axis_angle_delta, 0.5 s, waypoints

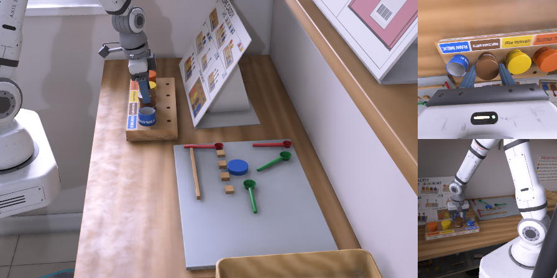R 467 128 904, 15 -5 -99, 34 94 0, 51. Camera 65 -1147 1626, 35 76 -55, 91 -42 1

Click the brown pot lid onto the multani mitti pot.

position: 0.2 -0.1 -0.8; rotation: 0.35 0.94 0.00 8.1; gripper: 4.1
